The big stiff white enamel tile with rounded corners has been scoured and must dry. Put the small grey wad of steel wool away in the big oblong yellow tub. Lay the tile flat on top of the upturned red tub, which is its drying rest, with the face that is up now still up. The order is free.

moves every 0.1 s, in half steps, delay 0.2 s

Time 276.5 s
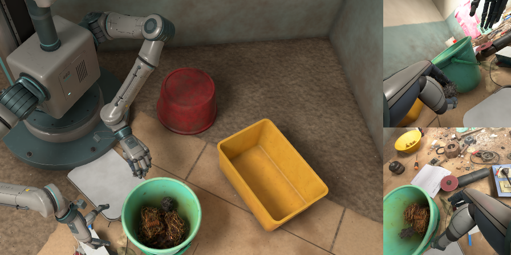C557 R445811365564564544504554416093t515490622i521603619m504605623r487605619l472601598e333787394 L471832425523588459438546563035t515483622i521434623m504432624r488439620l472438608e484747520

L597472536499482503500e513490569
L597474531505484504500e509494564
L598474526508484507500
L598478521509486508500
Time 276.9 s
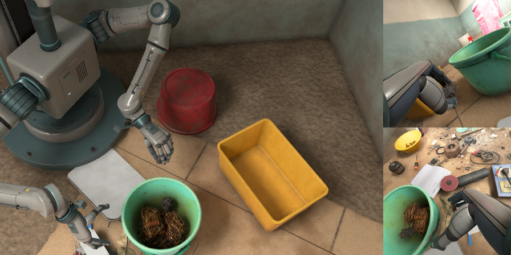C557 R445811365564564544504554416093t515490622i521603619m504605623r487605619l472601598e333787394 L492825434527587460430547553035t515483622i521434623m504432624r488439620l472438608e487745536

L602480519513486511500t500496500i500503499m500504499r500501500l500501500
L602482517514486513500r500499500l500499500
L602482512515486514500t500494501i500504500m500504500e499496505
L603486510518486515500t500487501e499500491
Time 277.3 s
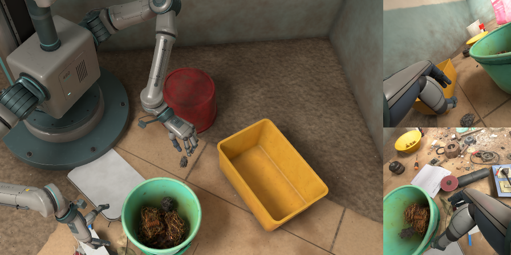C557 R445811365564564544504554416093t515490622i521603619m504605623r487605619l472601598e333787394 L514820439524592470421537549029t515480621i521436623m504436623r488440620l472438608e487743543

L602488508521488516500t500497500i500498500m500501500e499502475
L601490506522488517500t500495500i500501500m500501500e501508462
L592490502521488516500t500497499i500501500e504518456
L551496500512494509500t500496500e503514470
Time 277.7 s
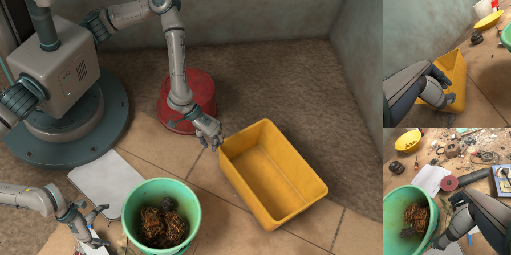C557 R445811365564564544504554416093t515490622i521603619m504605623r487605619l472601598e333787394 L537818442515598486413520545019t515472622i521437623m504439623r488438620l472437608e487744538

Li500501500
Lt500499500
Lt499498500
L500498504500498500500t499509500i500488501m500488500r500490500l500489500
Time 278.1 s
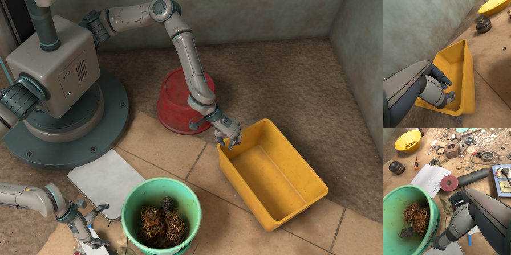C557 R445811365564564544504554416093t515490622i521603619m504605623r487605619l472601598e333787394 L546817443509599493410511543014t516468622i521439622m504439623r488438620l472437608e488746535

L498496517498496501500t500522500i500478501m500479500r500477500l500483499
L498494536496492500500t500522500i500478500m500481500r500479500l499482498
L497490555491486501500m500486499r500486499l500487497
L495490570489482502500l500492498
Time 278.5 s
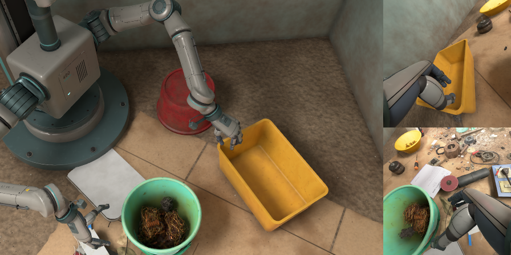C557 R445811365564564544504554416093t515490622i521603619m504605623r487605619l472601598e333787394 L545816445509599493409512541043t515482622i521423624m504424623r488422620l472423607e487745538

L494494582487476501500
L495502586485472502500
L497512578485472502500
L498528564485472502500
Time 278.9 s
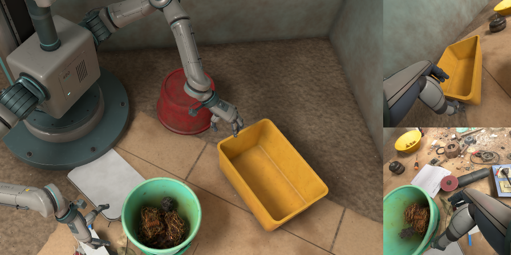C557 R445811365564564544504554416093t515490622i521603619m504605623r487605619l472601598e333787394 L545815461511598485404515525061t515491622i521415623m504414623r487413619l472413605e486742554

L500542551485470502500
L502554536487472501500
L504568519487472501500
L506578506485472502500
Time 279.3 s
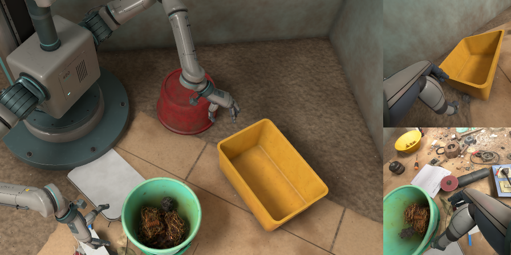C557 R445811365564564544504554416093t515490622i521603619m504605623r487605619l472601598e333787394 L545821474514596476401515502062t515491622i521415623m504414623r487413619l472413605e486745562

L506580494487474501500e526544469
L506578487488478500500
L506572483488482500500
L507558484491486501500
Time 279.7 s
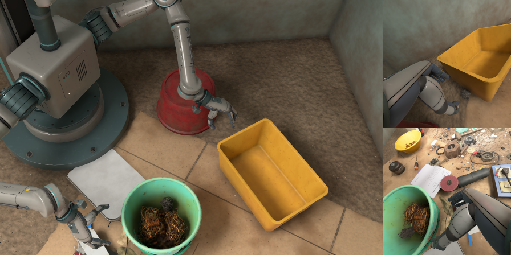C557 R445811365564564544504553416093t515490622i521603619m504605623r487605619l472601598e333787394 L546838474519593469403513480062t515491622i521415623m504414623r487413619l472413605e491754555

L505542488496490500500
L502526492497492499500
hold
L500502500
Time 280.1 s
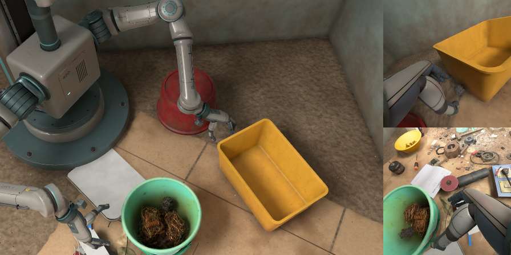C557 R445811365564564544504553416093t515490622i521603619m504605623r487605619l472601598e333787394 L547850471522592466405512471062t515491622i521415623m504414623r487413619l472413605e493760548

hold
hold
L510510497
L519520493
L524530490
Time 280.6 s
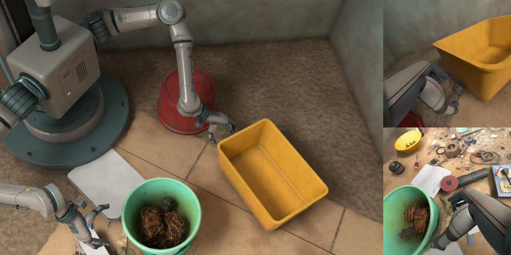C557 R445811365564564544504554416093t515490622i521603619m504605623r487605619l472601598e333787394 L547850471523591466406512469062t515491622i521415623m504414623r487413619l472413605e494761548

L529534490500498500500
L529536490
L524534490499498498500
L516530491
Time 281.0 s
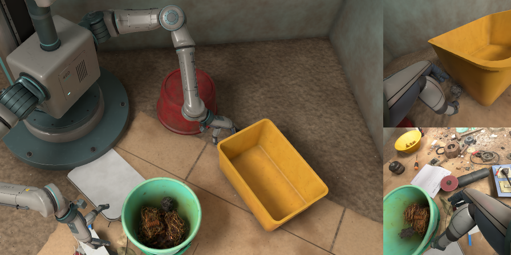C557 R445811365564564544504554416093t515490622i521603619m504605623r487605619l472601598e333787394 L553857469523592467406512469062t515491622i521415623m504414623r487413619l472413605e495766543

L509528492
L505526493500500500500
L499524494
L491514492501504502500
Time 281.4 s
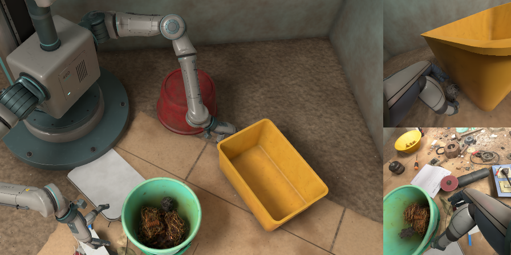C557 R445811365564564544504554416093t515490622i521603619m504605623r487605619l472601598e333787394 L556864467523591466406512468062t515491622i521415623m504414623r487413619l472413605e495771538

L480504489504506502500
L474500487505508504500
L471500487506508506500
L470502488507510505500
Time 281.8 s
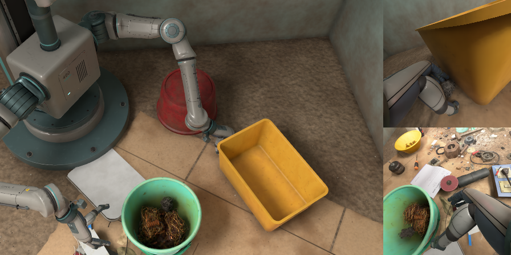C557 R445811365564564544504554416093t515490622i521603619m504605623r487605619l472601598e333787394 L553866465521592467405511471062t515491622i521415623m504414622r487413619l472413605e495772537

L469500486509512504500
L467500487510514506500
L465500488511516507500
L464500486513518506500e499494498
